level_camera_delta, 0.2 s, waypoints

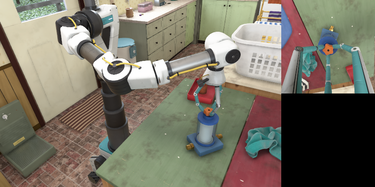R 251 559 673, 0 100 0, -12 0 99, 33, tips 0 -23 198, 20 12 199, -19 12 199. Camera 771, -4 56 83, 100 7 0

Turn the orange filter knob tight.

R499500501500577500485t500526491i467481486m532481485
